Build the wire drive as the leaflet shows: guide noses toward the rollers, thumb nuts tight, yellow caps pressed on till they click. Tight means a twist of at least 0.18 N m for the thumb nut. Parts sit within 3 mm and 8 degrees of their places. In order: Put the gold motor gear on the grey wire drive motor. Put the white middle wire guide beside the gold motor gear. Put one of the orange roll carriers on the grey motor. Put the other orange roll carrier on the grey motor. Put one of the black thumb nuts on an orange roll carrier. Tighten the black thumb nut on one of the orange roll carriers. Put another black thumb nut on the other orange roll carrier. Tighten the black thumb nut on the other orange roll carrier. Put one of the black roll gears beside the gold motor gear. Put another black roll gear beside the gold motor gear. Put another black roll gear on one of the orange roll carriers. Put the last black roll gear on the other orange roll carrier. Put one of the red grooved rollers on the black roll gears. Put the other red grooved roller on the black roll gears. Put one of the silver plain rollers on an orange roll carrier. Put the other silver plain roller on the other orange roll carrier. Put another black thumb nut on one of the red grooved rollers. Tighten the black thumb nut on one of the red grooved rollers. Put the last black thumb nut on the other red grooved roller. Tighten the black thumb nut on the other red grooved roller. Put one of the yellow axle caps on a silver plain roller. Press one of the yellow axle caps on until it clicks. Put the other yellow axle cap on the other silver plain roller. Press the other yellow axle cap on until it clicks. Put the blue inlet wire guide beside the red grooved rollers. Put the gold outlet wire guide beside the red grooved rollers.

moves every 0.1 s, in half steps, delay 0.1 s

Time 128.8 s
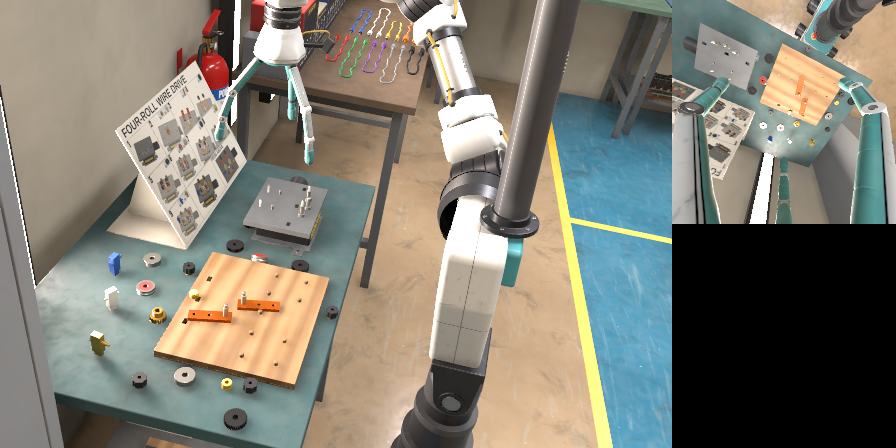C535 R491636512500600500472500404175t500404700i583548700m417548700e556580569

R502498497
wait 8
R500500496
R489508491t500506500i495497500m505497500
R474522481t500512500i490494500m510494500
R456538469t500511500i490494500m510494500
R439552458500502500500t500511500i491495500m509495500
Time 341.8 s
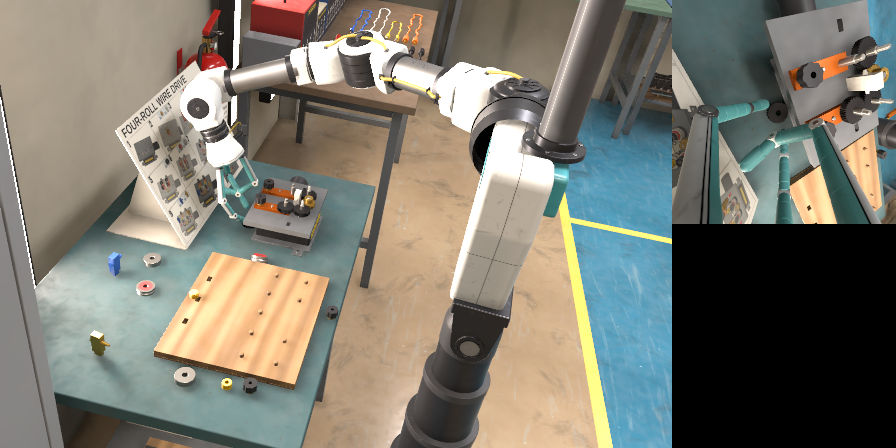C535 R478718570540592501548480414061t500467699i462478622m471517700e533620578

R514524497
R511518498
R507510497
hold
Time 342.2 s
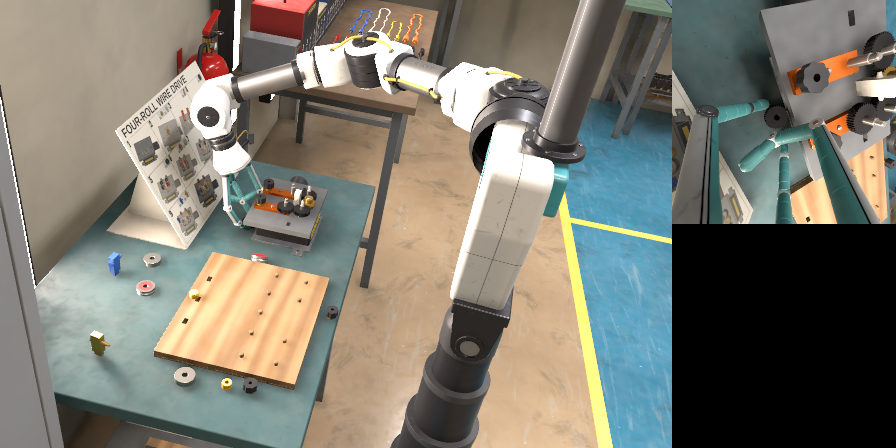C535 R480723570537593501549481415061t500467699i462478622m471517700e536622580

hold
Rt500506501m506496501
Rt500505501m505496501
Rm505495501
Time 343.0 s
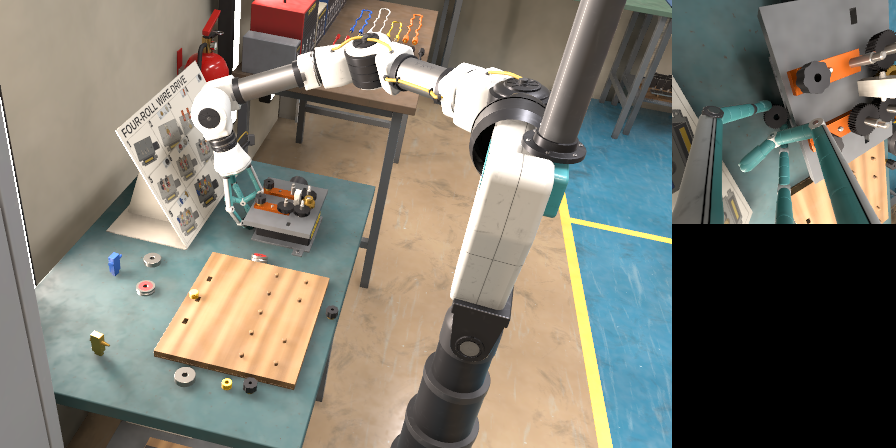C535 R481723570537593501549482415051t500472700i462478622m480512701e536622580

Rm501496498
Rm499497498
Rm499498498
hold
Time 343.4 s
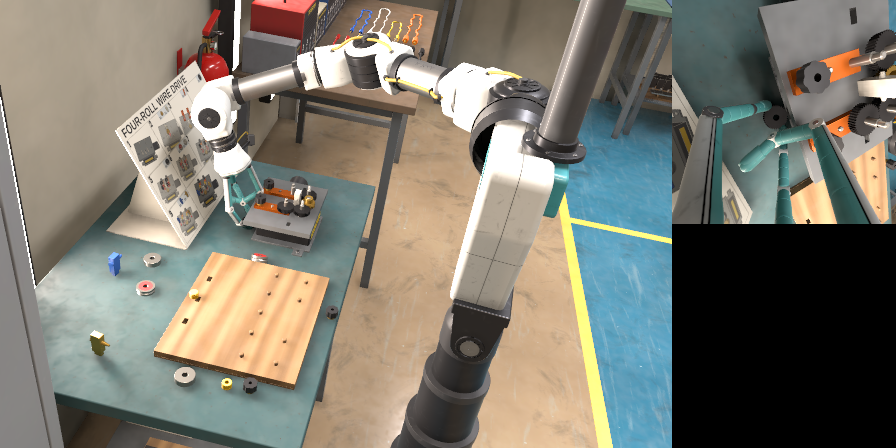C535 R481723570537593502549482415053t500472700i462478622m477512699e536622580

Rm503498499
Rm505499500
Rm506500501
hold
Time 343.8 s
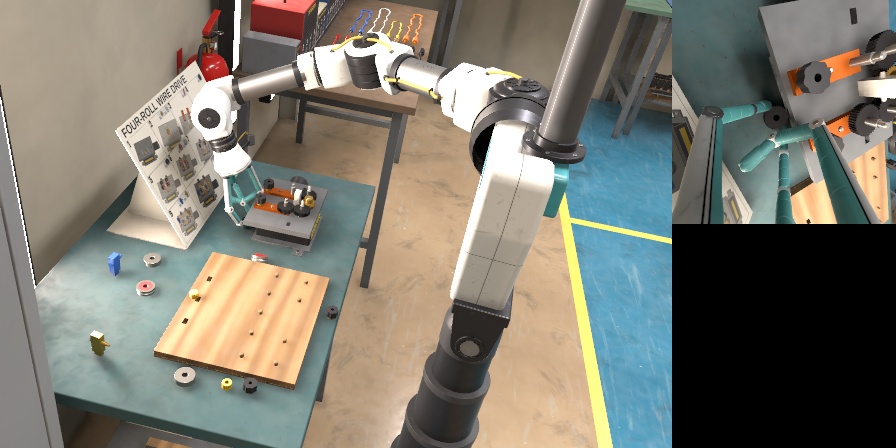C535 R480723570537593502549482415052t500472700i462478622m479513700e536622580

Rm504498501
R498502499m503496500
R493502500498502499500m501495499
R486502503499502502500m498494498
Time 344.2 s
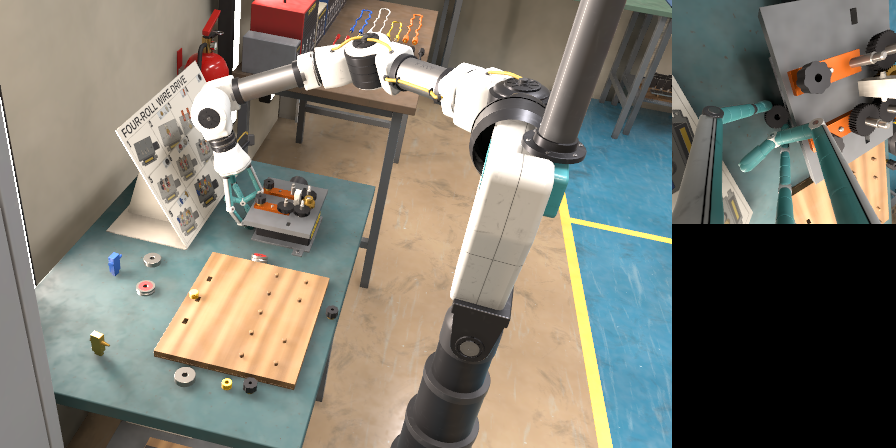C535 R480723570537593502549482415051t500473700i462478622m480514701e536622580

R481502504m495494498
R477502506500500504500m495494498
R475502505500498504500m498495499
R475502505500500504500m502496499
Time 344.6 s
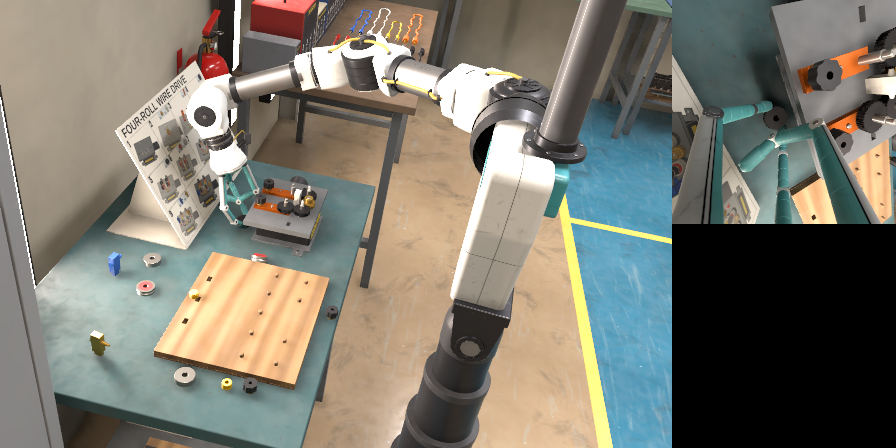C535 R477723571536593501549482415053t500473700i462478622m475511699e534622578

R478502505500500504500m506497500
R481502504500500504500m507498501
R486502503m507500501
Rm507498500
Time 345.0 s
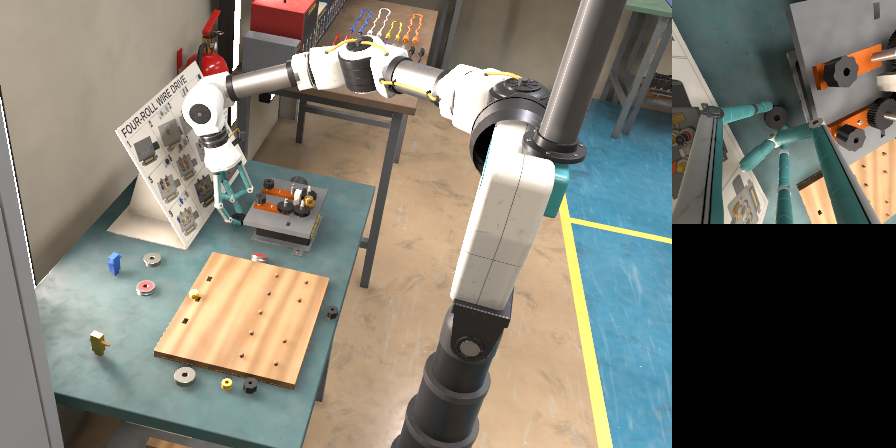C535 R473723572534594500549483415051t500473700i462478622m479513700e533623577

Rm506496498
Rm502494498
Rm498493498
Rm496493498
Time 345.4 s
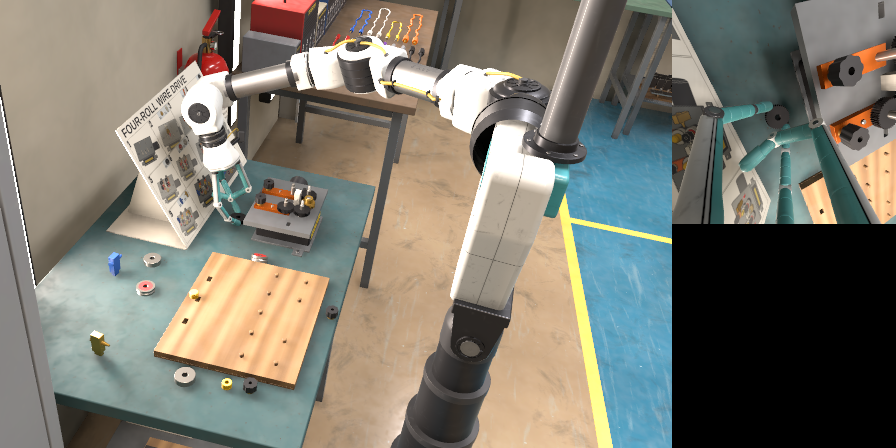C535 R472723572533594501549483415051t500473700i462478622m479514700e532623576

Rm497493498
Rm500493499
Rm503494499
R501502498t500496500m497498499
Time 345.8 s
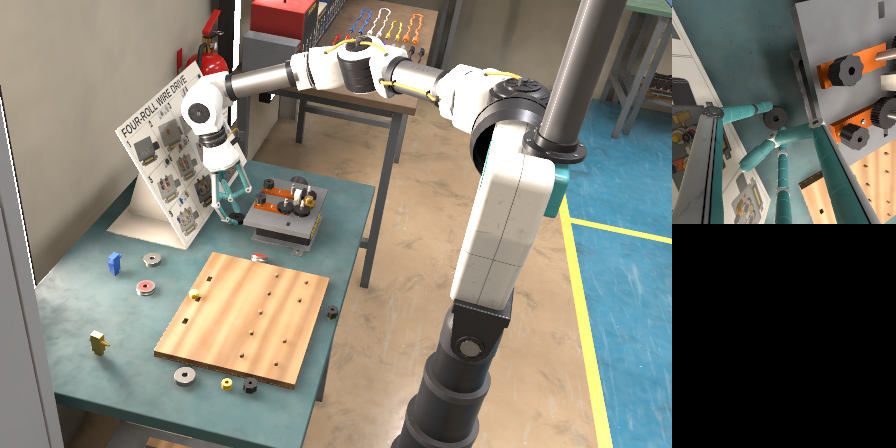C535 R472723572533594500549483415053t500473700i462478622m475511699e532623576

Rt500492500m493500499
Rm493501499
Rt500490501m492504501
Rt500489502m494506502
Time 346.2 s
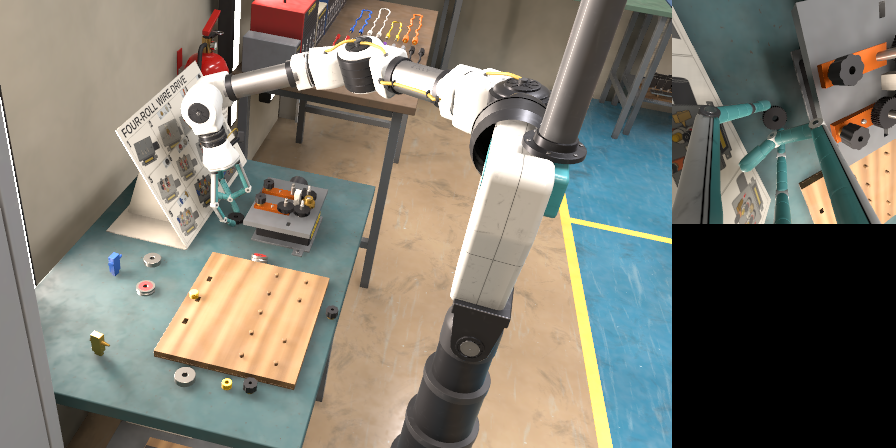C535 R472723572533594500550483415058t500469699i462478622m470511698e532623576

Rt500489502m498506502
Rm501505502
Rm504502502
Rt500494501m506497501
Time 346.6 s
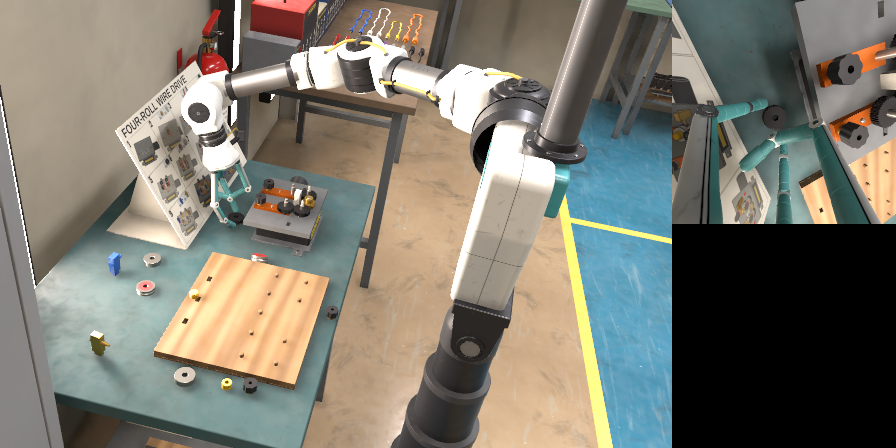C535 R472723572533594501550483415063t500465700i462478622m470518700e532623576

hold
hold
Rt500503500m497498499
Rt500504500
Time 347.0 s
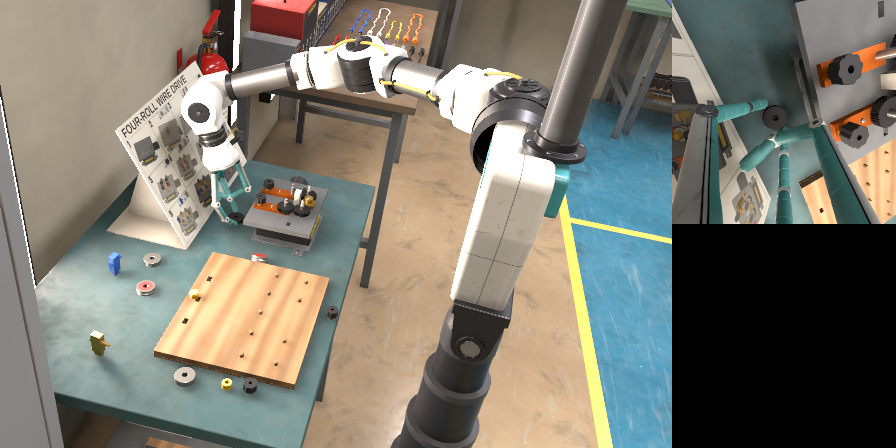C535 R472723572533594501550484415059t500465700i462478622m474514700e532623576

Rt500505499m496499498
Rm495499498
R502498497t500501500m498500500
R499486497t500497501m501501502
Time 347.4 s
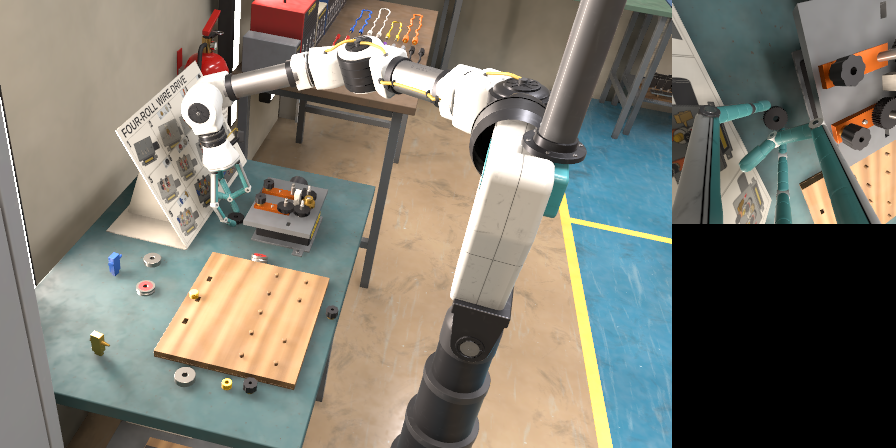C535 R472723572533594501550483415058t500470699i462478622m471513698e532623576

R493472496t500496501m501501502
R488458497i503502511
R489454498500500507500t500501500i521512547m502500500
R497462498501500517500t500503500i535520560
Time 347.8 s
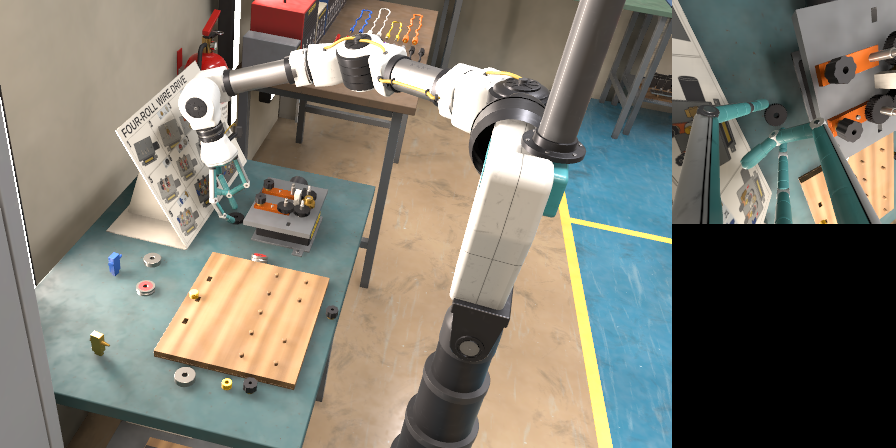C535 R471720572533594500550483415058t500466700i464479631m472514700e531622576

R506474499500500529500t500504500i543525549
R511480498499500535500i537521527
R511482498498500539500i525515513
R514484497498500539500i514508507
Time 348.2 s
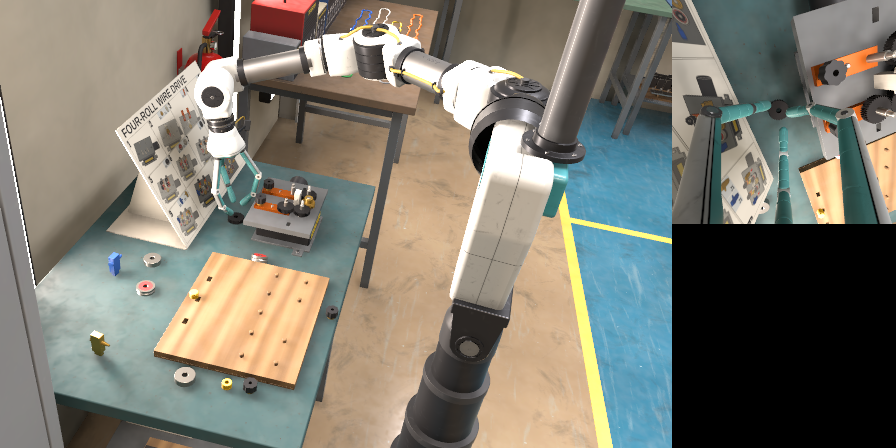C535 R470716572518598501552491415037t500471700i514508695m474514700e539617583

R509486497497500534500i508505503
R509492497i509505503
Ri510507503
Ri511508503
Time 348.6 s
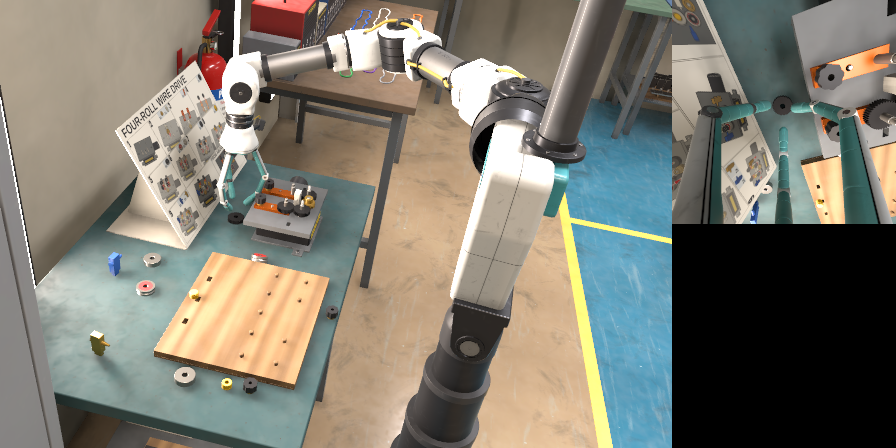C535 R469714572501600500553499415040t500471700i518509698m474514700e552615590

Ri512509503
Ri513509502
Ri514510502
Ri514511502
Ri515512502
Ri515512502
Ri516512502
Ri516513502
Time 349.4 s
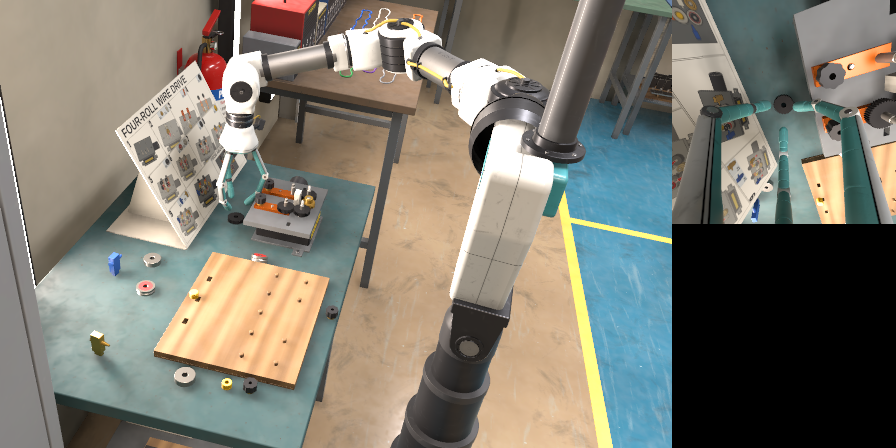C535 R469713572501600499553499415043t500471700i521511698m474514700e553615591

hold
R511504498i517514503
hold
Ri517514503
Ri517515502
R512498496502500501500i518515502
R512484496
R512462496502486501500i518515502
R511440498500462500500i517514502
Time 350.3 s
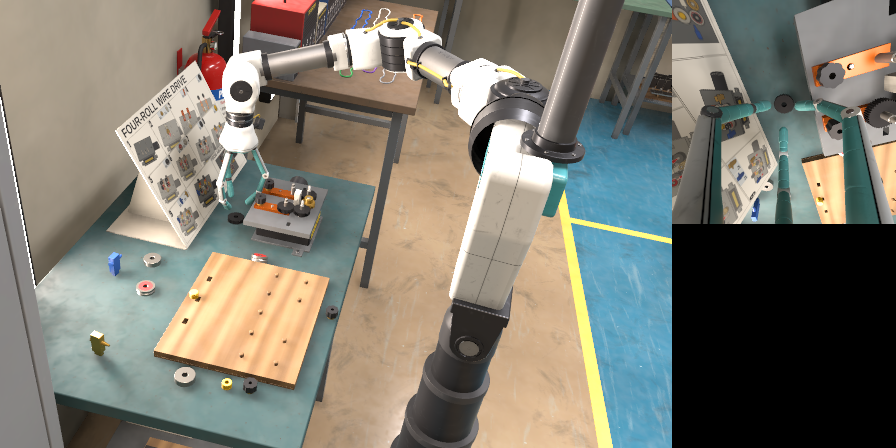C535 R469712572500600500553500415045t500471700i524513699m474514700e553615591

R511450498500434500500i514511502
R510494499500414500500i510508502e503498502
R507544497500408500500i495495500e497516498
R505572496500412500500i488489499e492528495
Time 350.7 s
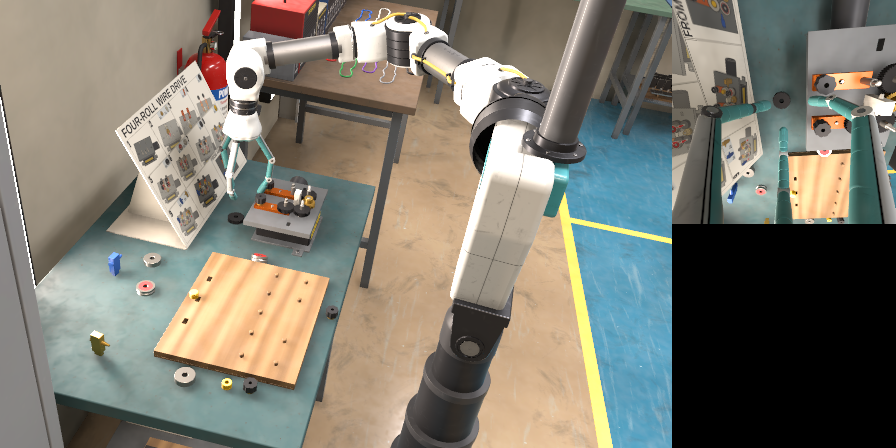C535 R470706572500600500575500434059t500471700i540527701m474514700e555612592

R504578500502426501500i492489499
R506584506499444502500i495490500
R502550504498462503500i499495500
R506524499i500497500
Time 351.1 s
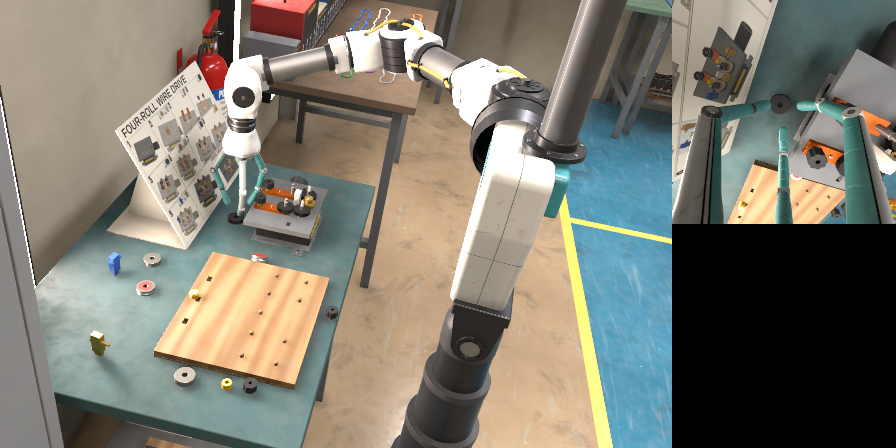C535 R471717572501600500596499473045t500471700i524515699m474514700e553616591

Ri502500500
Ri501503500
hold
Ri501501500
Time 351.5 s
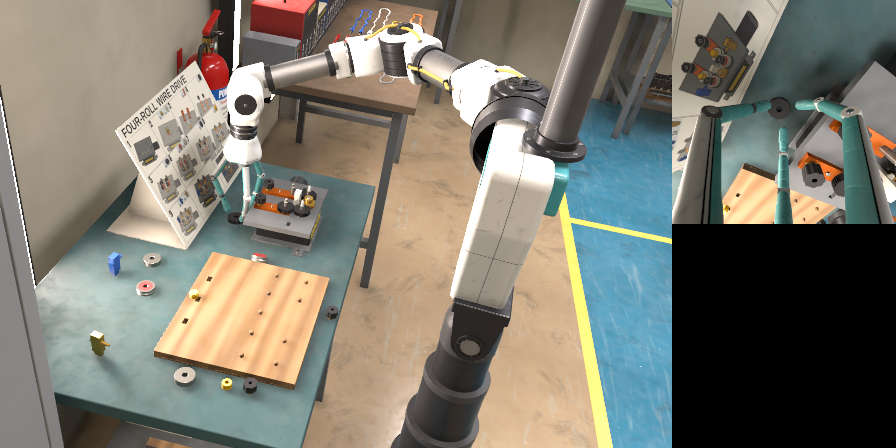C535 R471720572500600500598500482046t500471700i525514699m474514700e553618591

hold
R495502497
R488508497
R486516496
R489518495
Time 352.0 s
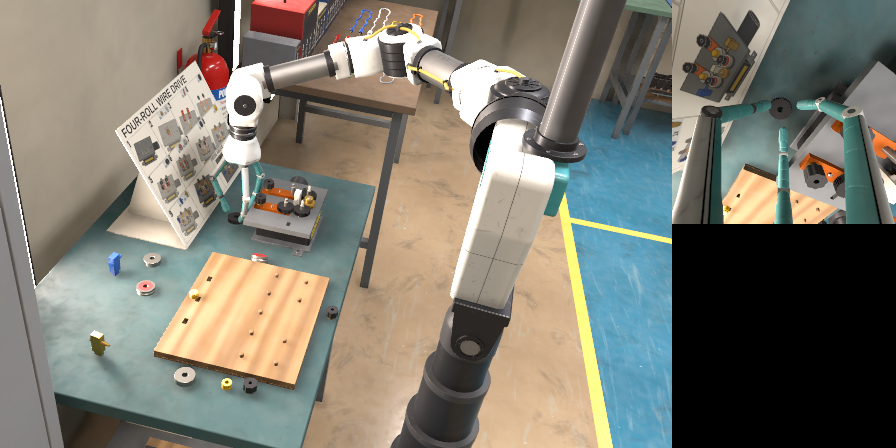C535 R470721572500600500598500481046t500471700i526515699m474514700e552618590

R496518495
R499512497
hold
R501502498
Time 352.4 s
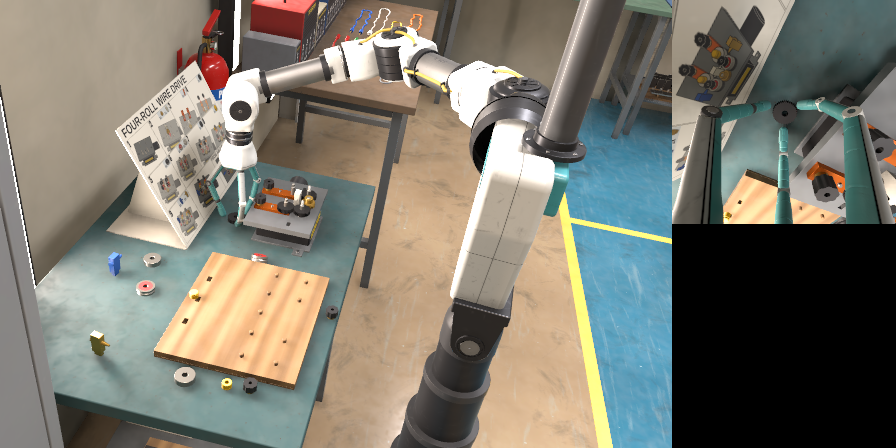C535 R469724572500600500598500481046t500471700i526515699m474514700e551620589

hold
hold
hold
Rt500503500i498499500m503499500
Rt500505500i496498500m505498500
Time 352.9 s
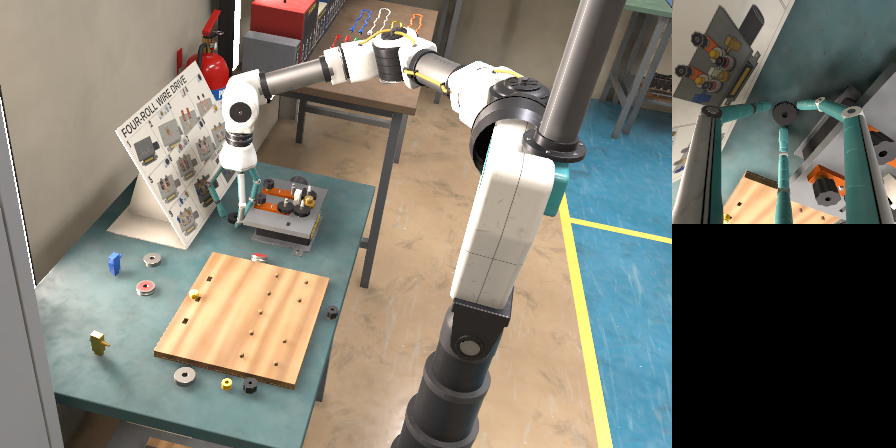C535 R469725572500600500598500482046t500471700i525515699m474514700e551620589

Rt500505500m505498500
Rt500505500i496498500m505498500
Rt500505500i496498500m505497500
Rt500505500i496498500m505497500
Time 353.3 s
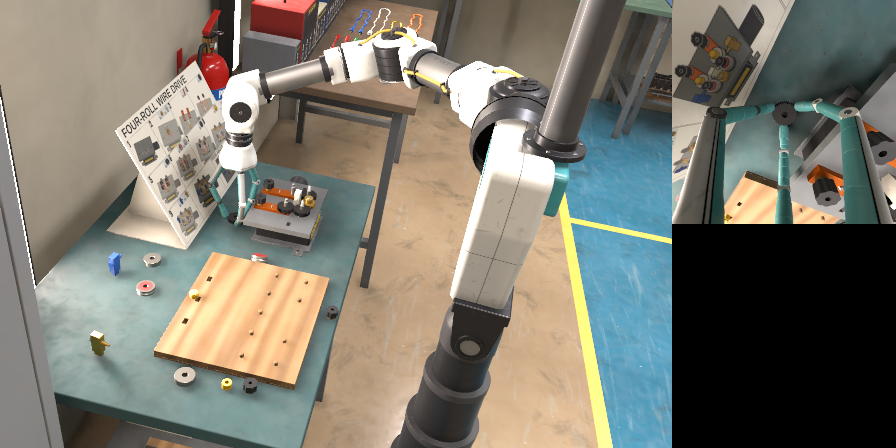C535 R469725572500600500598500481035t500478700i521512699m480512700e551620589

Rt500503499i496498499m504497499
Rt500508497i489494496m511494496
Rt500513495i483490494m517490493
Rt500514495i483490494m518490493
Rt500513496
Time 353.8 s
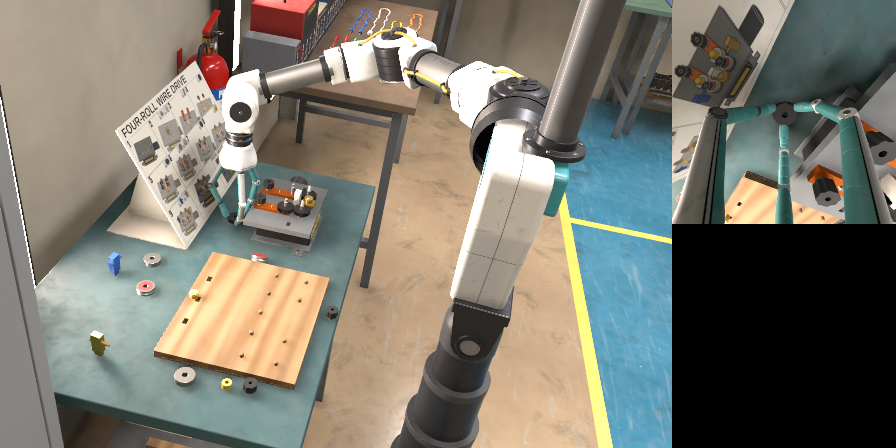C535 R469725572500600500598500481031t500480699i520512699m481511699e551620589

R502496497
hold
Ri483490494
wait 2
R502476497
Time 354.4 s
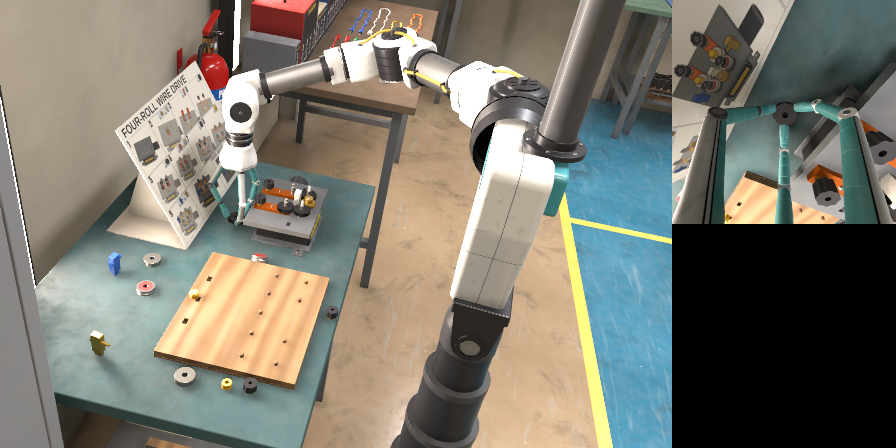C535 R469725572500600500598500481031t500480699i520512699m481511699e551620589

R504454498502504501500
R508422498502510501500
R516398501500516500500
R529380502500520500500
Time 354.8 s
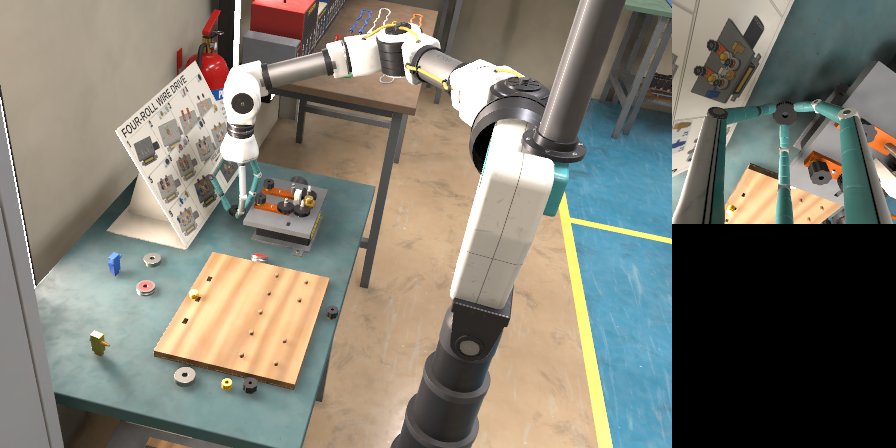C535 R470715572499600500597501477031t500480699i520512699m481511699e553616591

R544372505500524500500
R567378507500524500500e571452530
R584390509501526498500e588460530
R604414512499526497500e603468529
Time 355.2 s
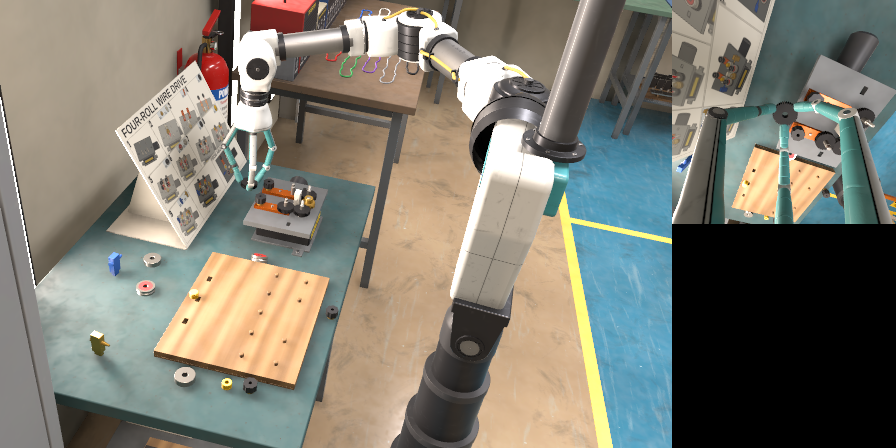C535 R479695574499600501593501464031t500480699i520512699m481511699e565608596

R614442515499524497500
R610482514499522497500
R595516511498520499500
R565536506498516499500
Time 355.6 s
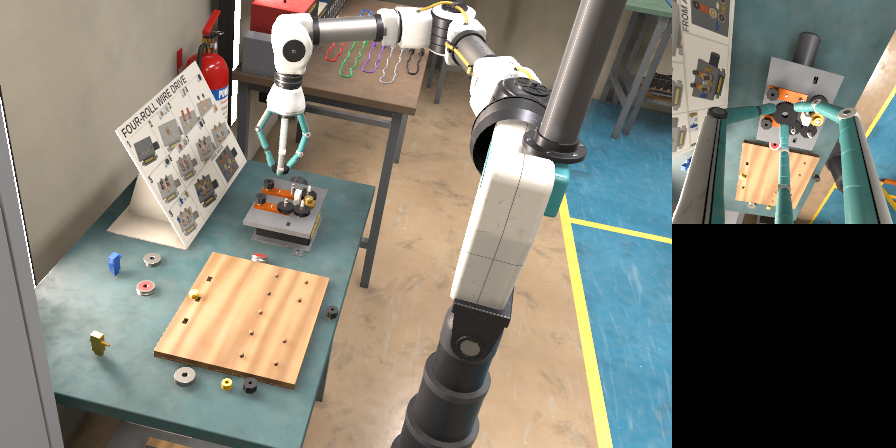C535 R494689576499600501589501454031t500480699i520512699m481511699e578606599

R537542502
R517530499
R507516497501502498500
hold
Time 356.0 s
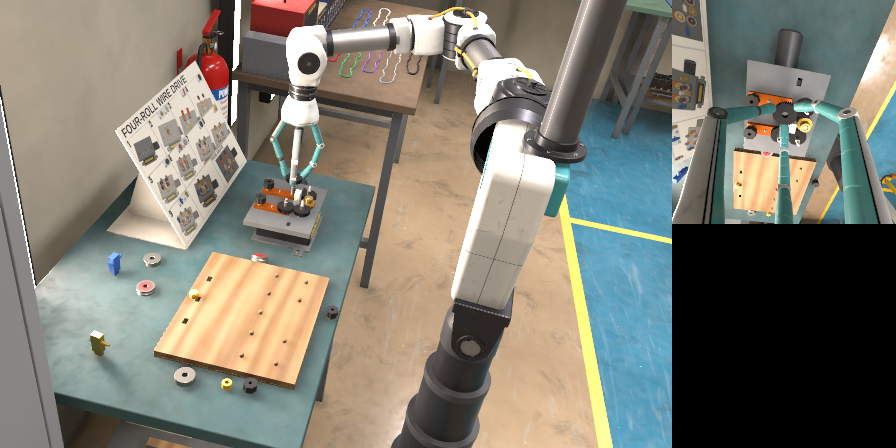C535 R501696577500600500586500449031t500480699i520512699m481511699e586608600

hold
hold
Rt500512497i482490494
R501498498
R500498500
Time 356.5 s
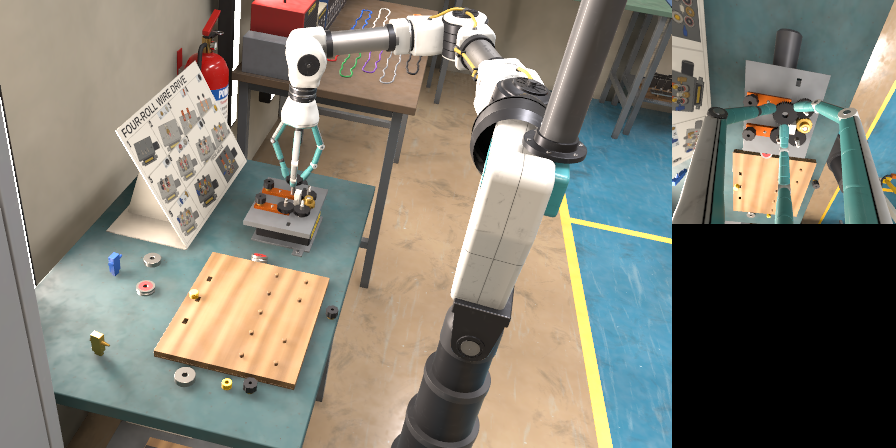C535 R501696577500600500586500448031t500480699i520512699m481511699e586608600

R500500500
R498504499
R499508497
R502510497
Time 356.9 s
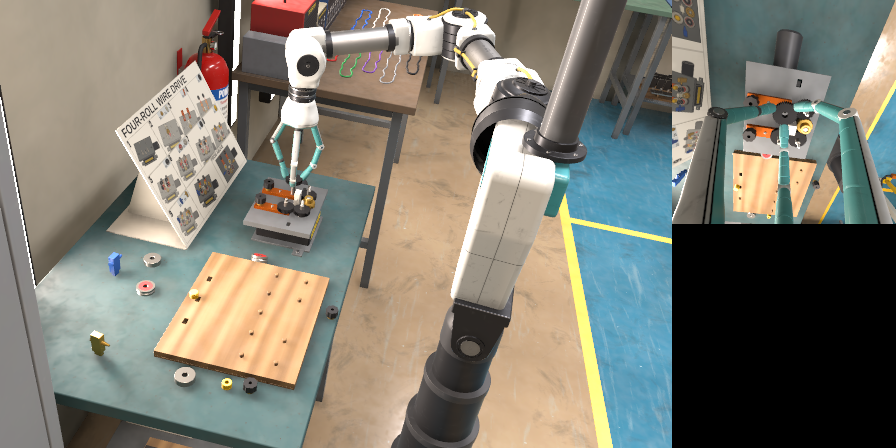C535 R501697577500600500586500448031t500480699i520512699m481511699e585609600

R502510497
R502510497
R501510498
R501508498
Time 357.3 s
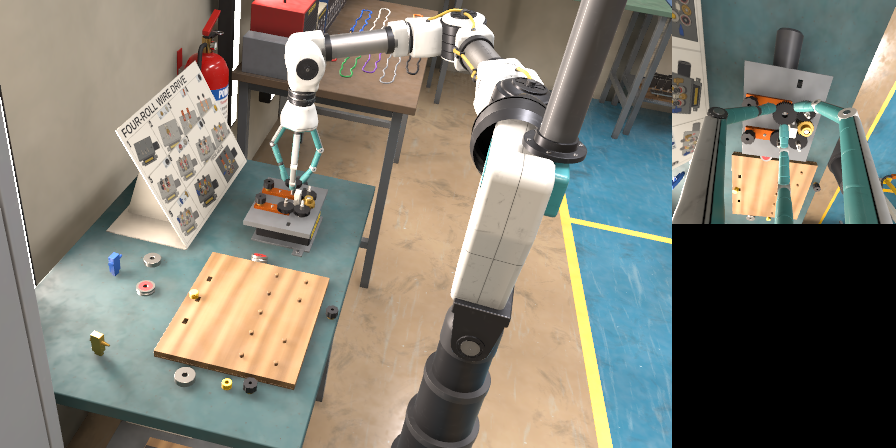C535 R501699577500600500586500448031t500480699i520512699m481511699e585609600

hold
R502502497
R502504497
R502504497
